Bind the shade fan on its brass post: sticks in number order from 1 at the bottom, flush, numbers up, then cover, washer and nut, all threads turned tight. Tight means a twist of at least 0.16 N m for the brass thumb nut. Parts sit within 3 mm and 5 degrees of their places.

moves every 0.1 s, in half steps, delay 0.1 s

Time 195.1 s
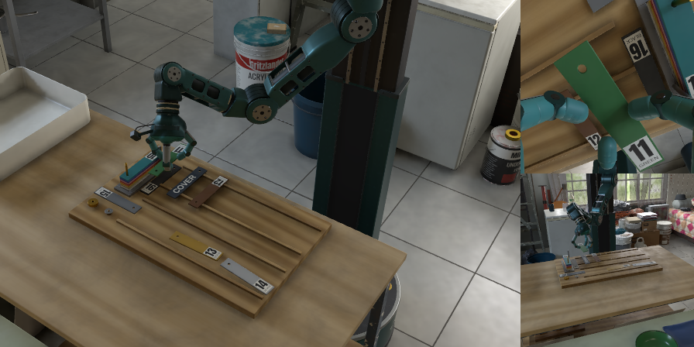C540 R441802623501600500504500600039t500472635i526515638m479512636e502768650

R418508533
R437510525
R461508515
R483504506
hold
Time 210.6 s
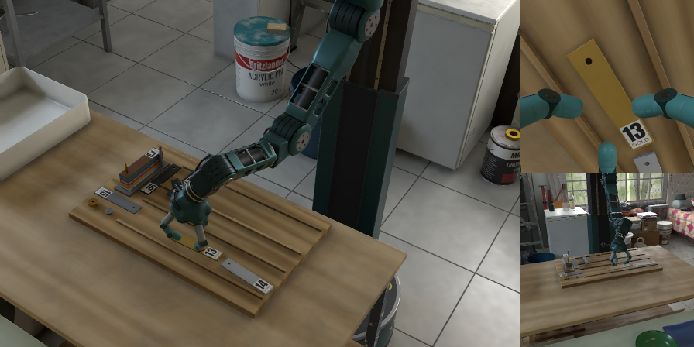C540 R463823568500600500600500498051t500466639i530517639m471517638e525773616

R503540501
R500526500
R500518500
R500512500t500503498i497499498m503498498
Rt500505498i496497498m505497498
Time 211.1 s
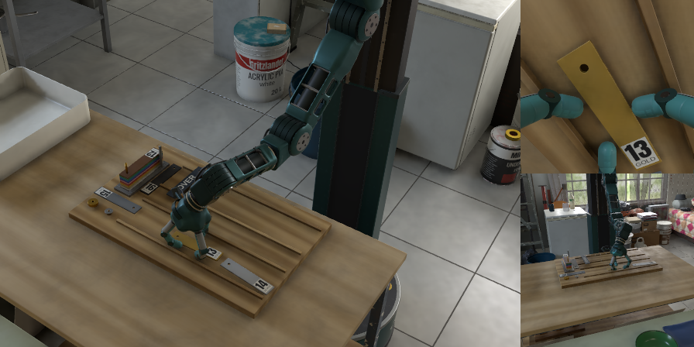C540 R464830568500600501600500498051t500467638i530517638m471517638e525773616

R502506499
Ri496498499m504498499
Ri495497500m504498500
Ri499500500
Rt500504500
Rt500503499i497498498m503498498
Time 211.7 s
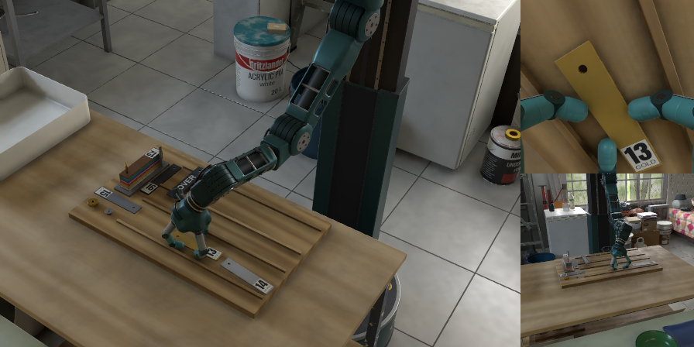C540 R464830568500600500600500498042t500471637i526515637m476514637e526773616

Rt500504498i494497497m505497497
hold
hold
Rm503498498
R501498502
R501488502
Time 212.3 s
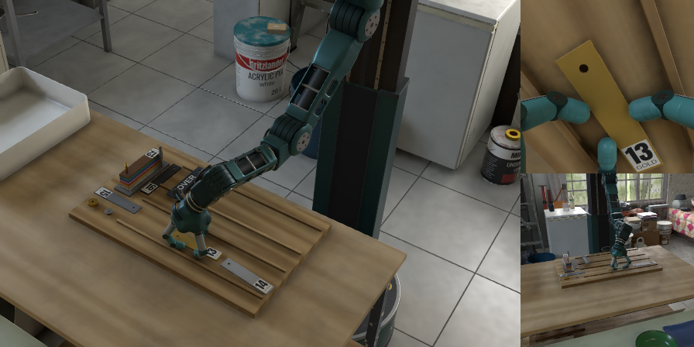C540 R464830568500600501600500498039t500473636i526515636m477513636e526773616

R500476500
R499460498t500501499i495497498m502499499
R499450498496506499500
R497458490479532488500
R492472482463562478500
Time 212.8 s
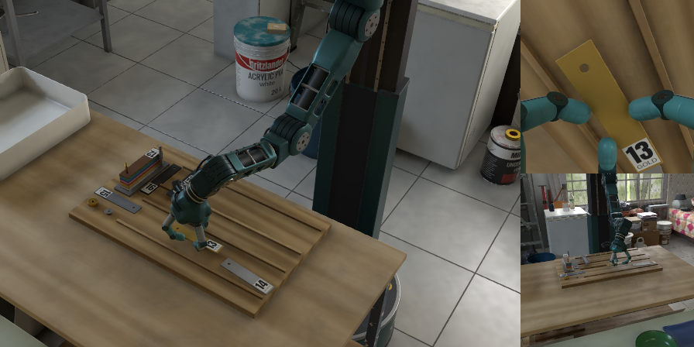C540 R464821566505599491599494484038t500474635i527515637m478513636e524773616

R482476476453580473500t500502500i494497498m502499499
R474472477453582473500
R465468482456582474500
R458466486459584478500m502499499
R448466496462584479500t500501499
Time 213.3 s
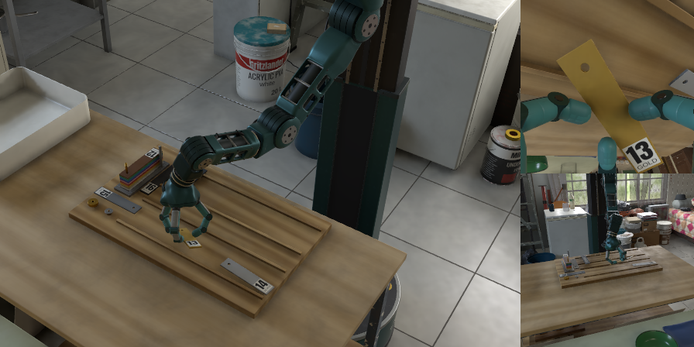C540 R457814561504588452566462435038t500475636i527515637m478513635e516768619

R442464502463584478500
R435466513466584480500
R433468520468582479500
R430470529470582478500
R430472537472584478500
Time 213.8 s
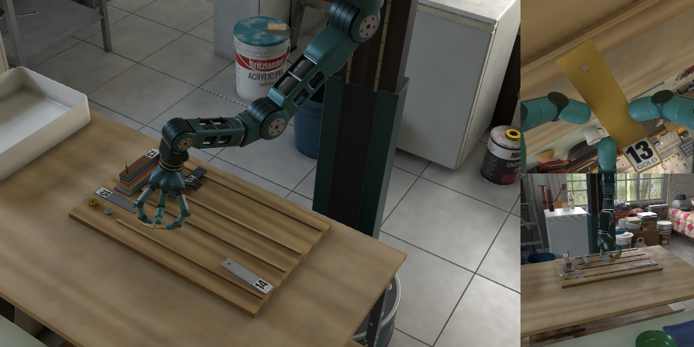C540 R440805564475572435501433426038t500474636i527515637m478513635e509765624

R431476548474584479500
R434482557476584478500
R439486566477584476500
R445488570477582476500
R451492577479582475500
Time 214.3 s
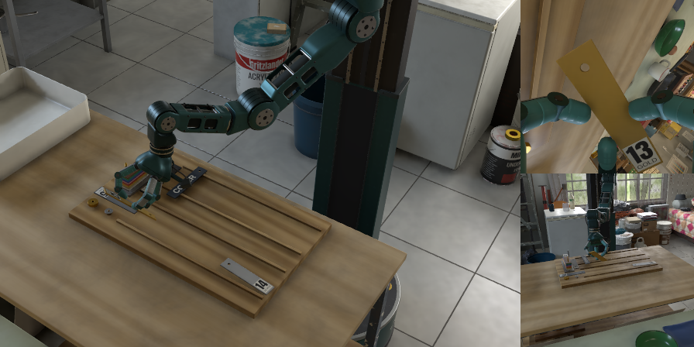C540 R422800579445567451443426464038t500474636i527515637m478513635e503761630

R459496581481582473500
R468498584482582470500
R477500585484582470500
R487504584484582470500
R495508582483582468500
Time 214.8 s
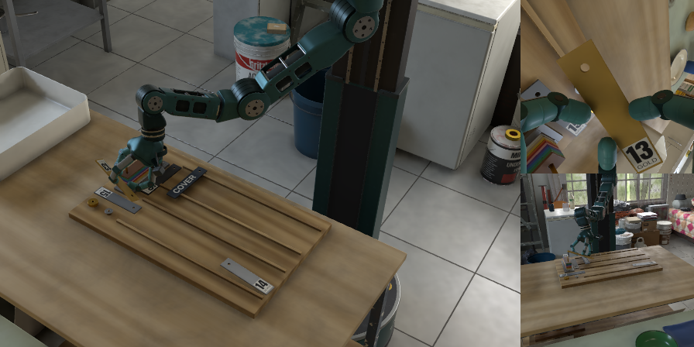C540 R415800601439577483422444527038t500474636i527515637m478513635e498759637

R503510579484580465500
R510510575484580465500
R516508568484578463500
R522508562481578462500
R526506555481578462500
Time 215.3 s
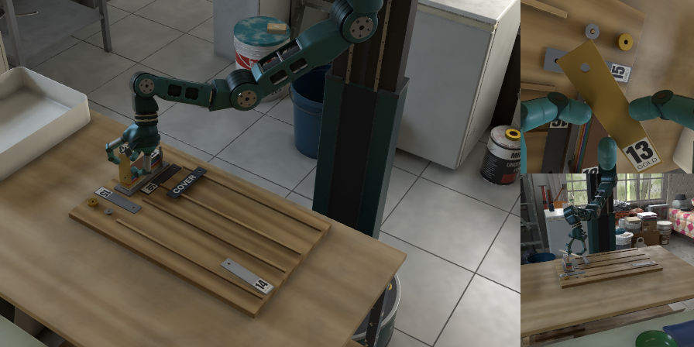C540 R418803620464593506449475582038t500474636i527515637m478513635e494757645

R530506547481580460500
R533504536478578457500
R530500526478574459500
R520500515485548473500
hold
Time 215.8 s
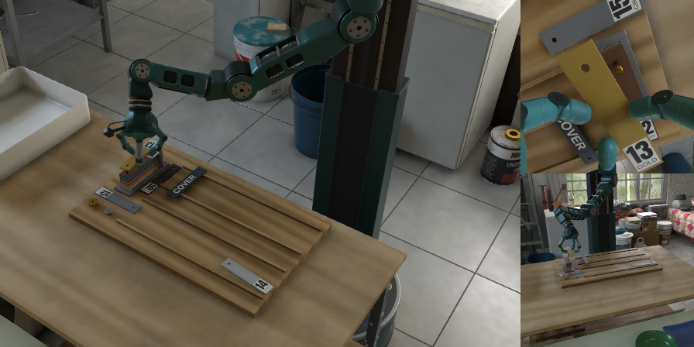C540 R426804629500600500503500600038t500474636i527515637m478513635e492756653

hold
hold
R494504515
R487506532
R484506535
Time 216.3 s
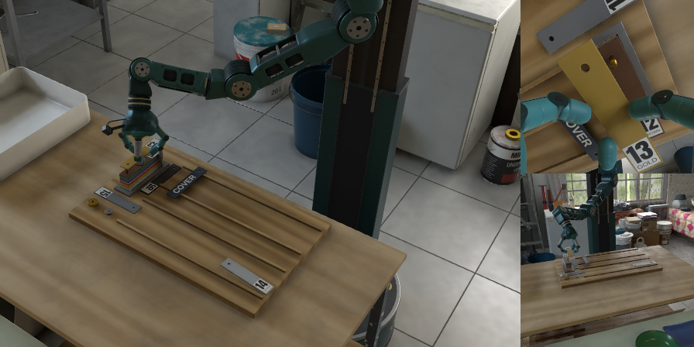C540 R425805632500600500504500600038t500474636i527515637m478513635e492755654

R488504523
R495506510
R499506503
R500512500
R500516500
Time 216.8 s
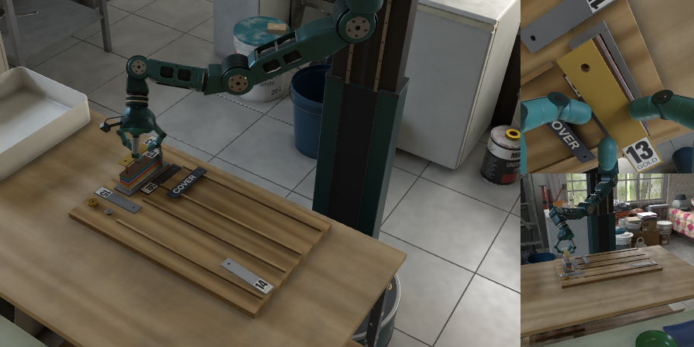C540 R424807635500600500504500600038t500474636i527515637m478513635e490753656

hold
R500504500
hold
hold
R502526499
R502548499500502500500
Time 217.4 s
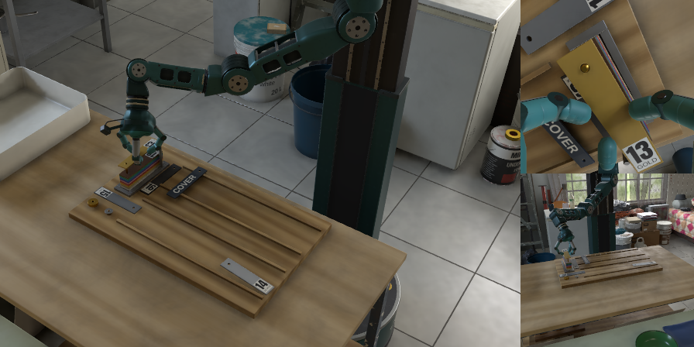C540 R424809635500600500504500600038t500474636i527515637m478513635e491754656

R502544499t500499500i496498498m501500500
R499520498t500495502i499500500m496502502
Rt500492503i502501501m493504503
Ri503502502m493504503
hold
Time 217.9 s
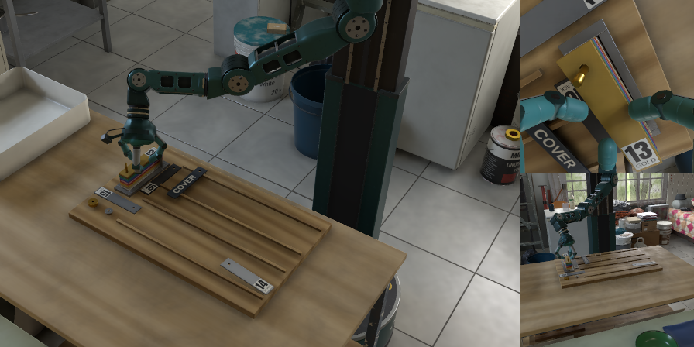C540 R424816635500600500505500600046t500468638i527516638m473515638e491754656

Ri503501501m498501500
R501494502i501500500
R501466502
R499438498501496502500
R493442479511468513500
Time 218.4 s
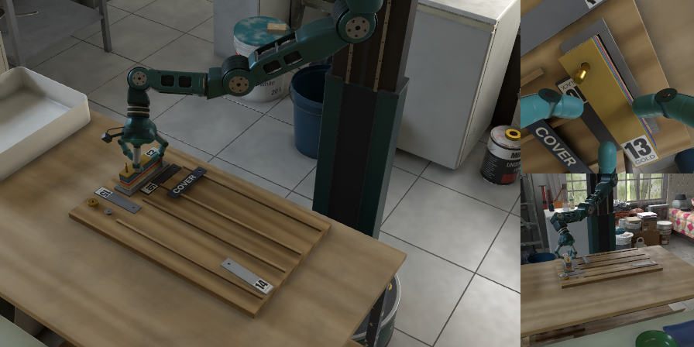C540 R424811635500600500505500600051t500467638i530517639m471517638e491754656

R486464458521438527500
R482478439526420534500
R483480430525418532500
R488480424523418531500
R490482419520418529500
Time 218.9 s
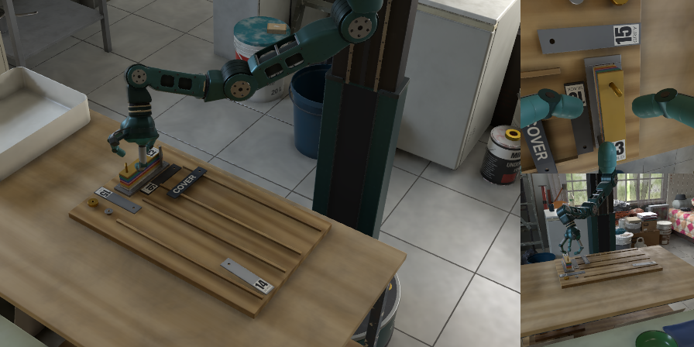C540 R419803622472596510452477585051t500467638i530517639m471517638e491752643

R497484413518418528500
R503486406517420526500
R512490401514420525500
R520492399514420523500
R527494396516418522500
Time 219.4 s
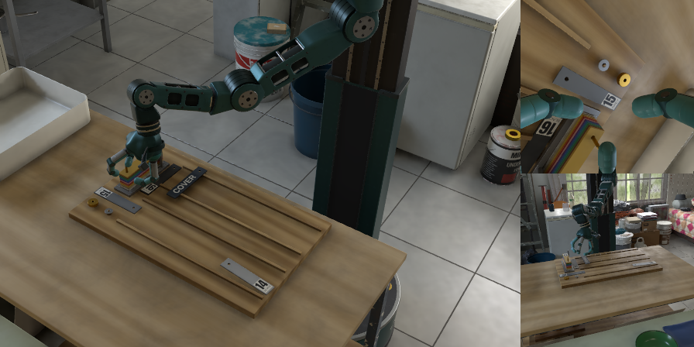C540 R419799598448585494418452530051t500467638i530517639m471517638e496752630

R536496398515420520500
R546500397514418518500
R552504401514420518500
R561506404516418518500
R569508408518418515500
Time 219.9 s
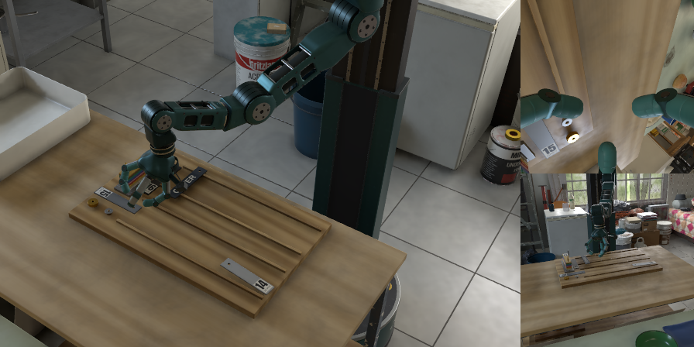C540 R430799571448578466430438464051t500467638i530517639m471517638e503754619

R577512414519418513500
R582516421519418513500
R587520430520418510500
R590520439520418510500
R593524449523418512500
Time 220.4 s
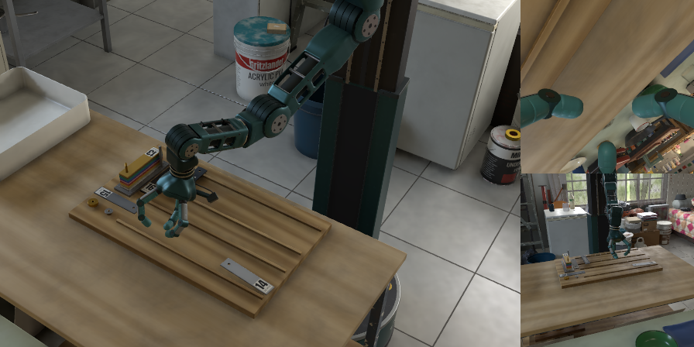C540 R451803550471581449482443420051t500467638i530517639m471517638e513757609

R595528456525418511500
R594530465527418512500
R591532475529418512500
R585536485531418511500
R584538492533418512500
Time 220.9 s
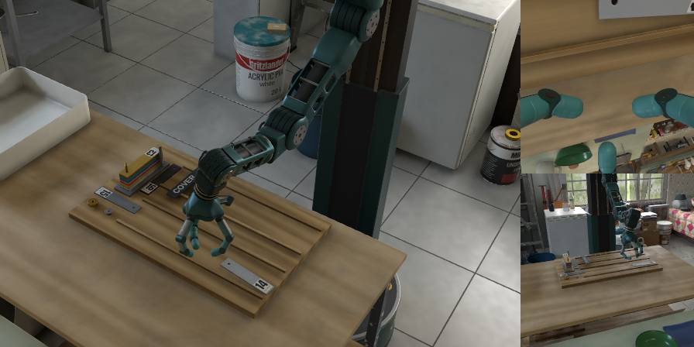C540 R475810541498591459549465420051t500467638i530517639m471517638e525761603

R578540500534418514500
R571538504535416516500
R561538512538416519500
R551534515538420519500
R531522511525450513500
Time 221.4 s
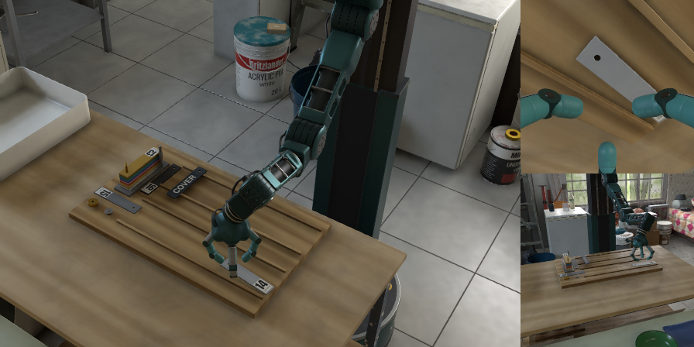C540 R493821543503600492595494469051t500467638i530517639m471517638e538768602

R512508505510480505500
hold
hold
R501520497
R503538497
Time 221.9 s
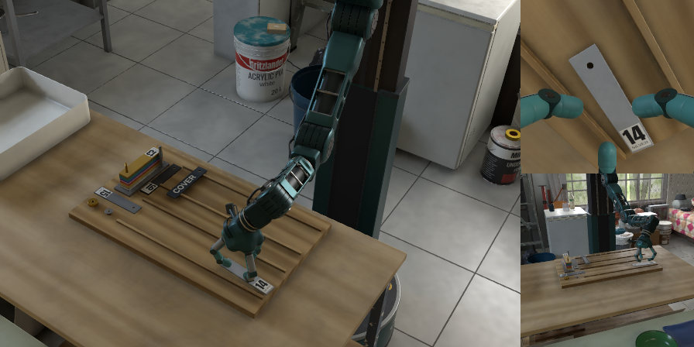C540 R496824544500600500599500484051t500467638i530517639m471517638e540769602

R505538496
R501522497
R500512500
hold
R502504506
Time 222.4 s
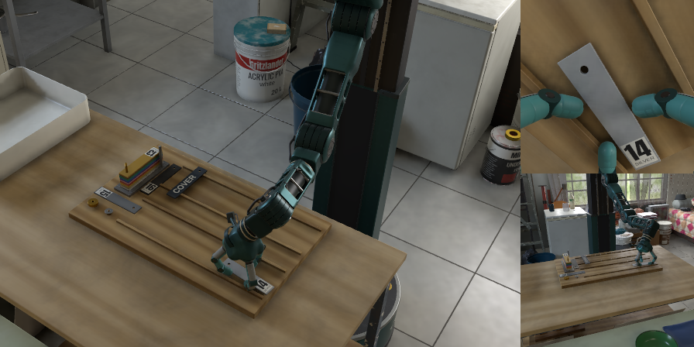C540 R497829544500600500599500484051t500467638i530517639m471517638e540769602

R504504507m500500501
R507506508
R507506508
hold
R503506503t500502498i498499498m502499498
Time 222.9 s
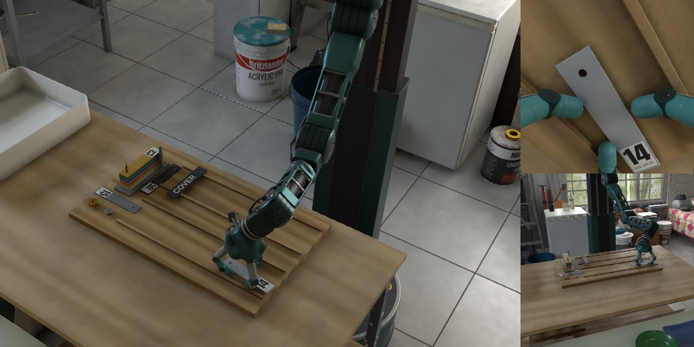C540 R498830545500600499599500484050t500467638i529517638m471517638e541771603

Rt500505498i496498498m504498498
R503506501m504497499
Ri496497500m504498500
Ri498499500m505497500
Rt500497501m502499499
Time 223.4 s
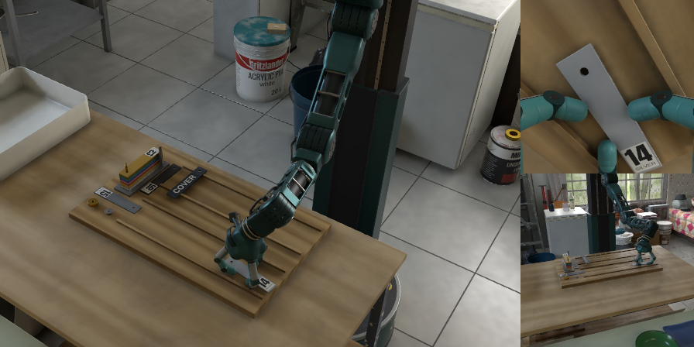C540 R498831545500600500599500484043t500470637i526515637m474515637e541771603

Rt500499500i496498498m504498498
Ri495497497m505497497
Rt500503498i493496497m507496497
hold
R500498500
R500488500
R500474500
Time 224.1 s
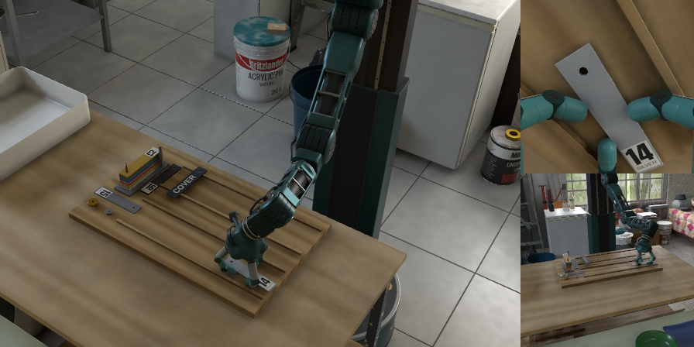C540 R498830545500600500599500484041t500471636i526515637m477514636e541771603

R500460500
R500454500i493496497m504498498
R500466500
hold
hold
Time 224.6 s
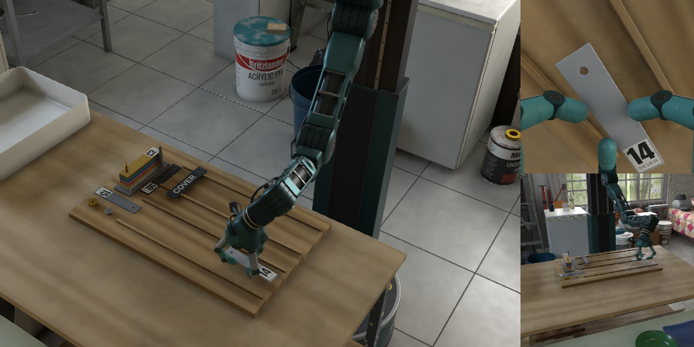C540 R498822546500600500599500484040t500471635i526515637m477513636e541771603

hold
R482492495485534492500
R463484491467566483500
R446478490460582479500
R441480494462582481500
R434476496465584484500
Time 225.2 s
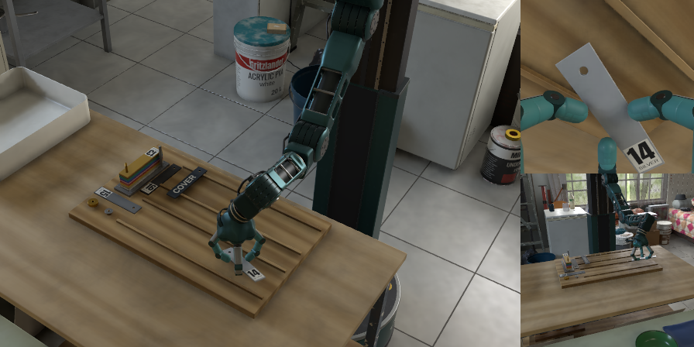C540 R491819543506597477582482446040t500471635i526515637m477513636e533768604

R427474503468584485500
R421472509468582487500
R417472516471582488500
R412474527473582488500
R407476532474582490500
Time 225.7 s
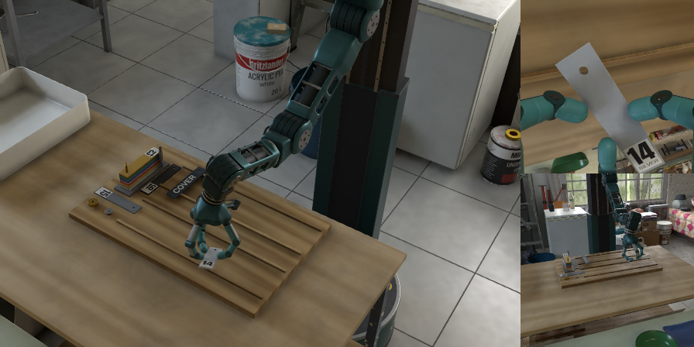C540 R471812544489587452523455414040t500471635i526515637m477513636e521764608

R409478542475584489500
R411478550475584489500
R412480560478584490500
R417482567480582490500
R422486576481582487500
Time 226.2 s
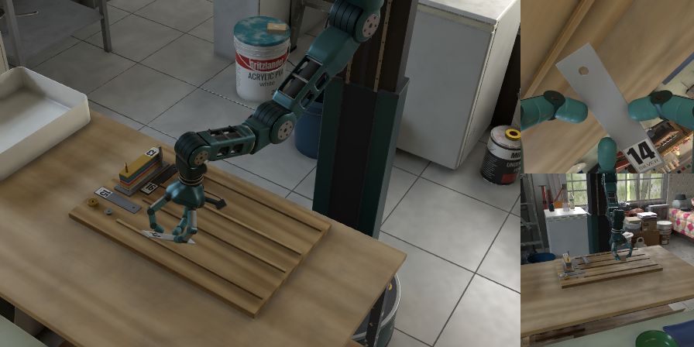C540 R445806559457578454453438437040t500471635i526515637m477513636e511761616

R426488583482582485500
R434490589484582482500
R442490593484582482500
R451496596486582482500
R458498598487582481500
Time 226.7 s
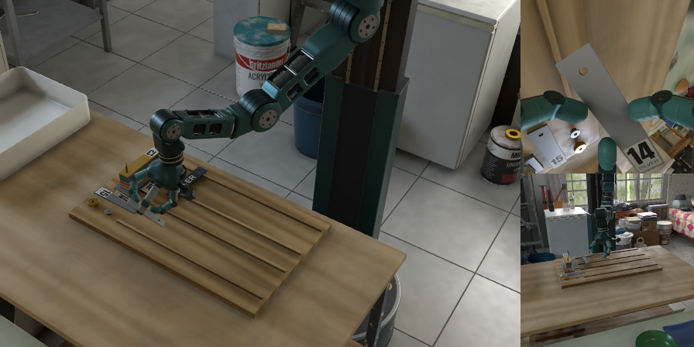C540 R429803580445580477420441489040t500471635i526515637m477513636e503758625

R468498597487582479500
R476498594484582478500
R484500592484582476500
R489502590483580474500
R496504585482580472500
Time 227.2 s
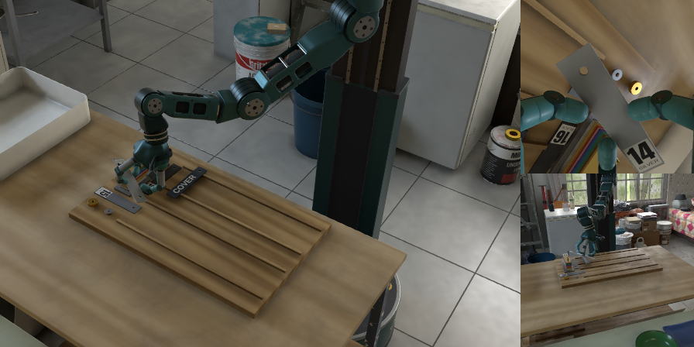C540 R423804607458590505429464561040t500471635i526515637m477513636e496756636

R501504580482580472500
R506502572482580470500
R508500565479582469500
R510498556474582466500
R510498545475574468500
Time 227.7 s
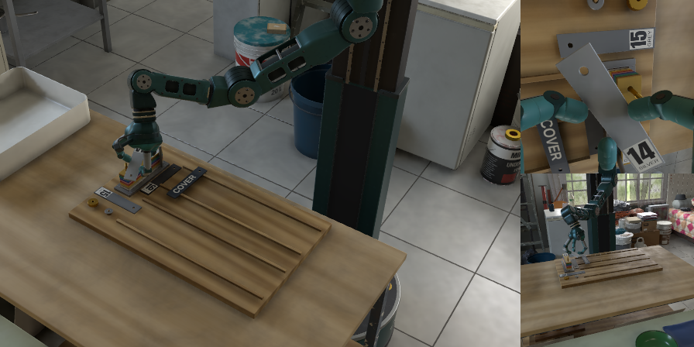C540 R425804625490599506483492598040t500472635i526515637m477513636e492756649

R507498527483548480500
hold
R502500499499502498500
hold
hold
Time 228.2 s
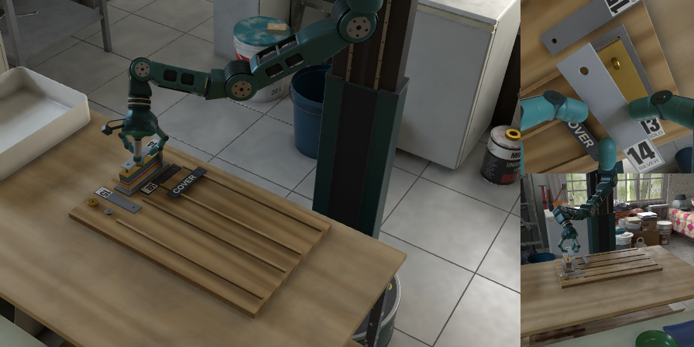C540 R426804628500600500504500600040t500472635i526515637m477513636e492756653

R491502518501502502500
R485506530501504502500
R483506533500504500500
R488506523
R494506513
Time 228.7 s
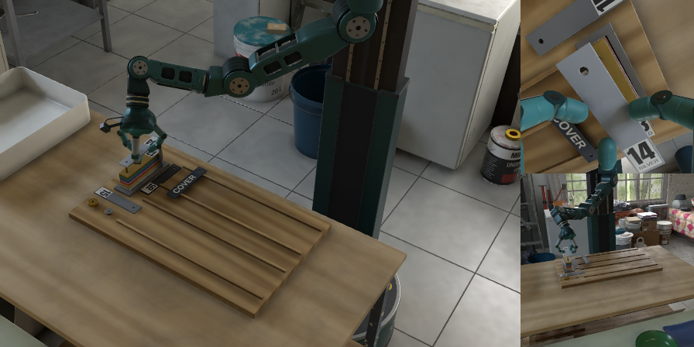C540 R424805634500600500506500600040t500472635i526515637m477513636e490753655

R499506503
R500510500
R502516499
hold
R500504500
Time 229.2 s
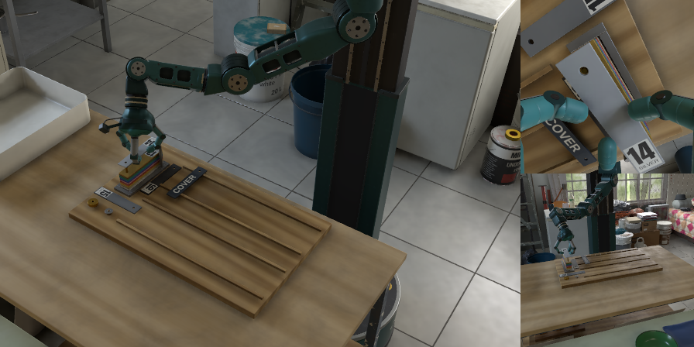C540 R423808635500600500506500600040t500472635i526515637m477513636e490753656

hold
R500500500
R500504500
R502522499500502500500
R502540499500504500500
R502536499t500500501i495497498m501499500
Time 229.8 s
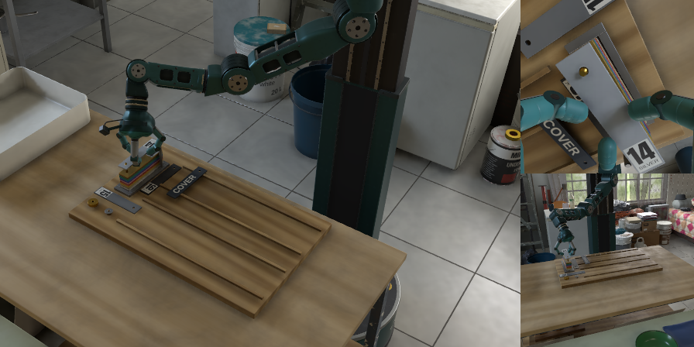C540 R423812635500600500508500600040t500472635i526515637m477513636e491754656

R499518498t500497502i499500500m497502501
Rt500496502i503502501m494504503
Rt500496501m493504502
Rt500497501i504502501
Rm498501500
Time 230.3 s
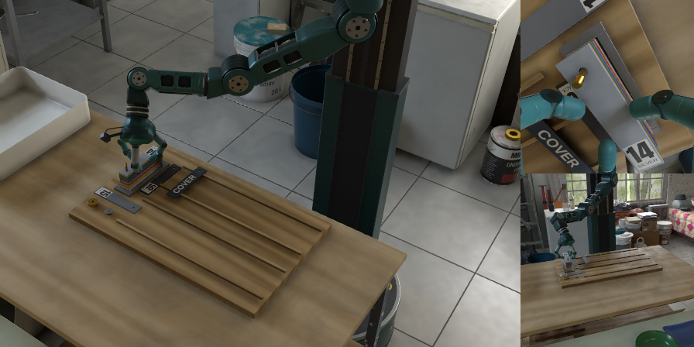C540 R423815634500600500508500600049t500467637i528516638m472516638e491754656

Rt500499501i501500500
R500490500e500494500
R500478500e500480500
R500470500e500472500
R503476501e500476500
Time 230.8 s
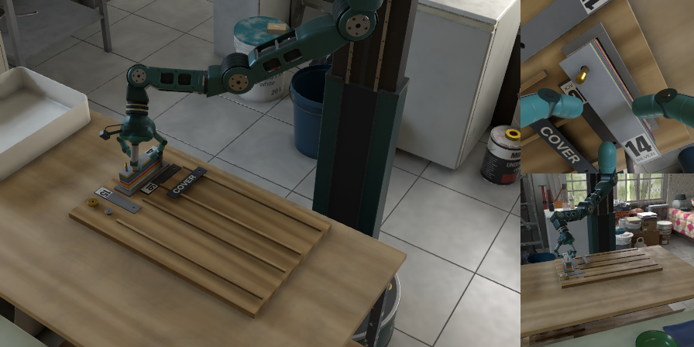C540 R423811634500600500508500600051t500466638i529517638m470517638e491751656

hold
R500500500
hold
hold
R500498500
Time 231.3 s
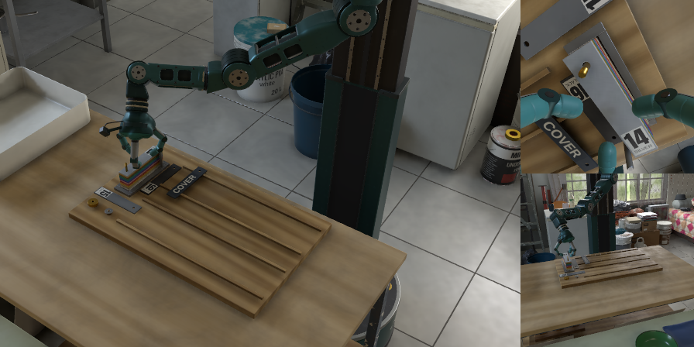C540 R423810634500600500508500600051t500466638i529517638m470517638e491749656

R500490500
R502474499
R502454499
R500434500
R500428500
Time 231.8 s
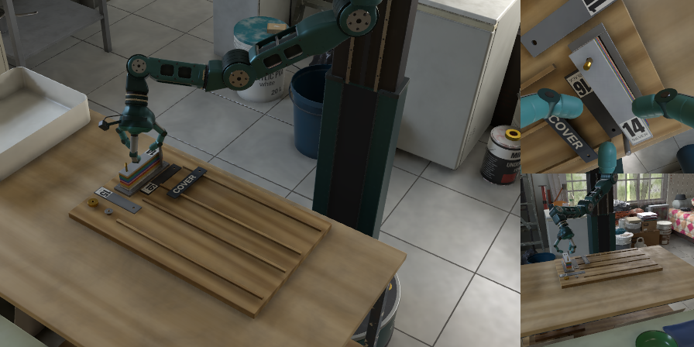C540 R423799634500600500508500600051t500466638i529517638m470517638e491749656

R500436500
R500456500
R500478500
hold
hold
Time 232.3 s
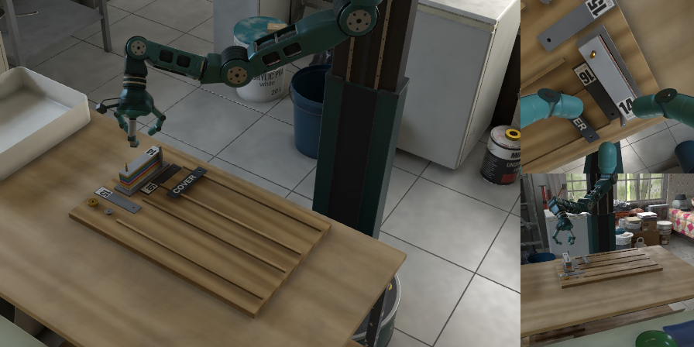C540 R423792634500600500508500600051t500466638i529517638m470517638e490747656

hold
B500500503
B500500509
B499500517
B499500525
R501498498 B498500532
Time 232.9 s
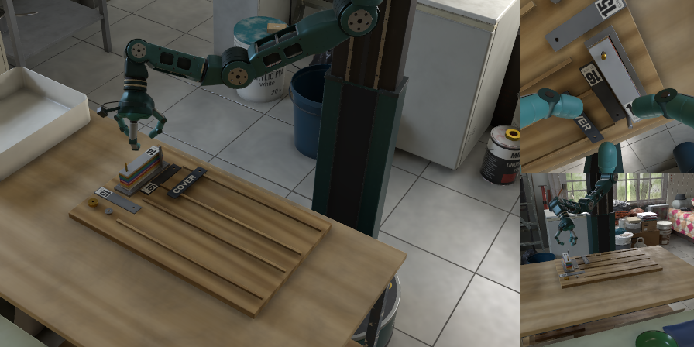C540 R425792628500600500504500600051t500466638i529517638m470517638e491747652

B498500539
B498500547
R502500500 B498500553
B497500559
B497500565
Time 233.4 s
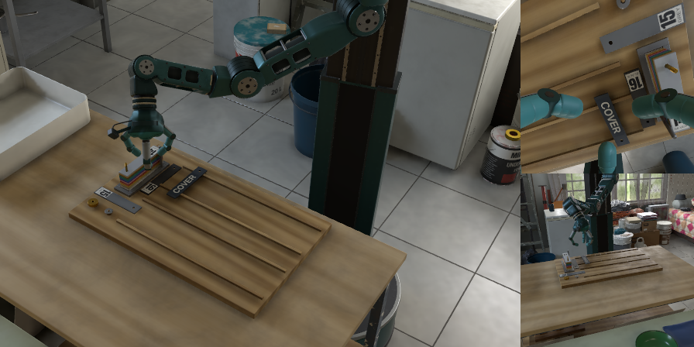C540 R437792605500600500487500599051t500466638i529517638m470517638e497747640

R502500500 B497500570
B496500574
R502500498 B496500578
B496500582
B496500585
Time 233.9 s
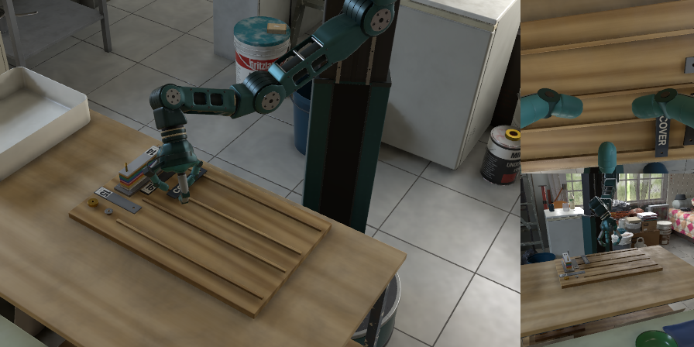C540 R462792572500600500461500592051t500466638i529517638m470517638e510747622

B496500588
B496500590
B496500590
B496500590
B496500589
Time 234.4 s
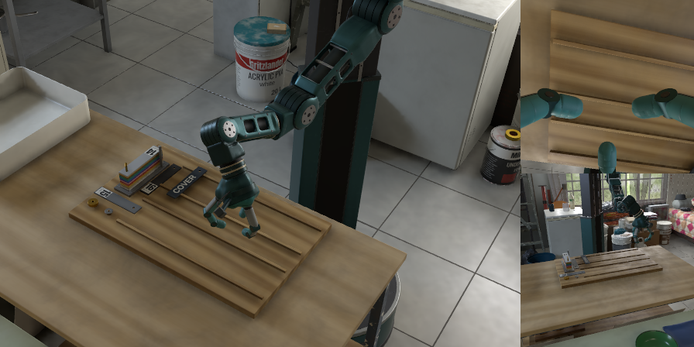C540 R505792542500600500432500573051t500466638i529517638m470517638e532747607

B495500588
B495500586
B496500583
B496500581
B496500576
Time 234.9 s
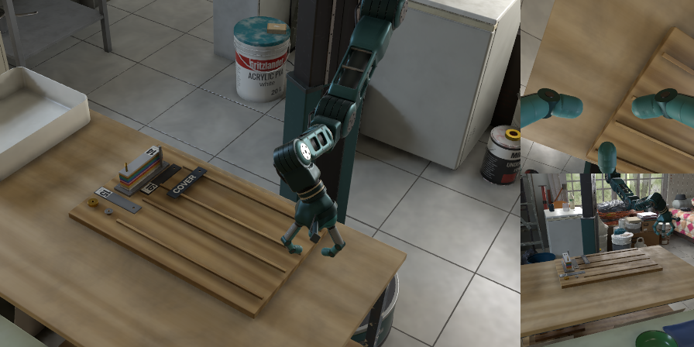C540 R544792531500600500415500552051t500466638i529517638m470517638e555747599

B497500572
B497500567
B497500561
B497500554
R497500499 B498500547
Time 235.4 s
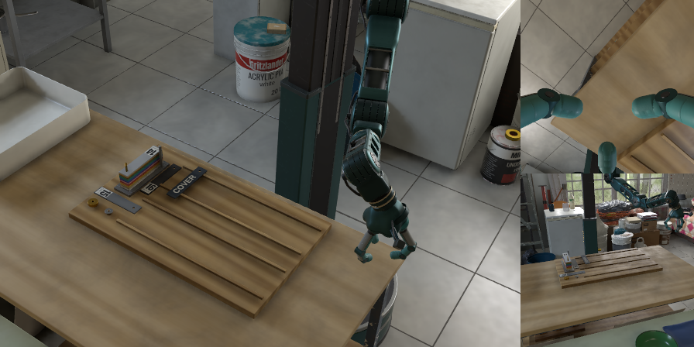C540 R580792529500600500405500532051t500466638i529517638m470517638e575747599

R497500499 B498500541
B498500534
B498500526
R498500501 B499500518
B500500511
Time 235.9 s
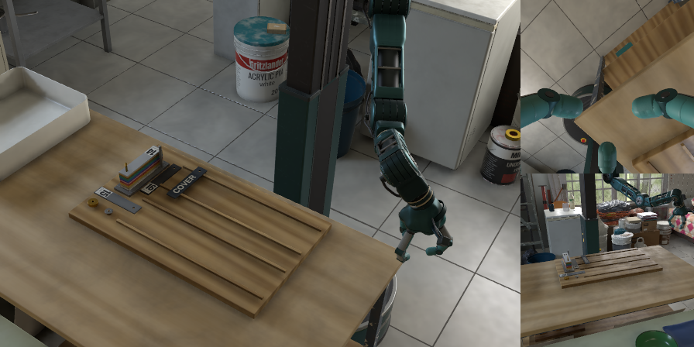C540 R596792532500600500402500521051t500466638i529517638m470517638e584747600

R497500499 B499500504
B493500500
B485500499
B475500500
B466500500
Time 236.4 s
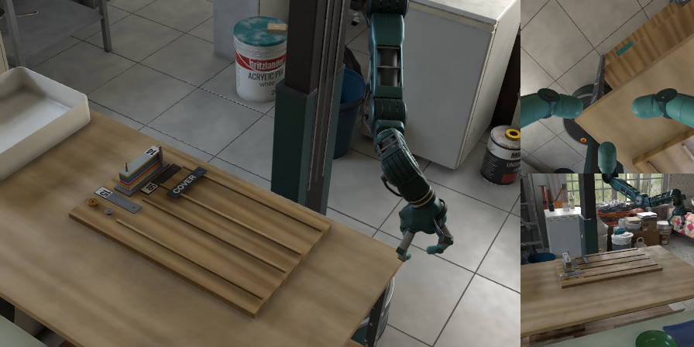C540 R593792534500600500402500520051t500466638i529517638m470517638e579747603

B457500501
B450500501
B443500501
B437500500
B433500500
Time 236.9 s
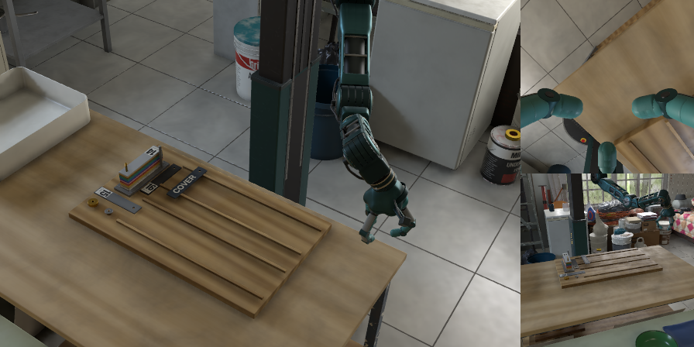C540 R571792549500600500402500520051t500466638i529517638m470517638e558747618

B430500499
B427500499
B425500499
B425500499
B427500499
